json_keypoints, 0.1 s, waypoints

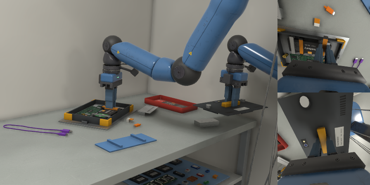R 395 113 954, 0 0 -100, -81 -58 0, 21. L 388 579 928, -1 -1 -100, -91 41 1, 13. Base. Camera -1106 593 1317, 97 -8 -22, -7 -100 6
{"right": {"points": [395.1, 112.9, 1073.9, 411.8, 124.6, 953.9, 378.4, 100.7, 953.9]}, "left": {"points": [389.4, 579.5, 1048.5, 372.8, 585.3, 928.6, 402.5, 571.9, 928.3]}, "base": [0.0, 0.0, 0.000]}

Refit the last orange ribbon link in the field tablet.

{"right": {"points": [395.0, 113.2, 1074.1, 403.2, 118.7, 954.1, 386.9, 107.1, 954.1]}, "left": {"points": [412.6, 597.0, 1034.8, 402.6, 600.8, 914.9, 420.8, 592.6, 914.7]}}
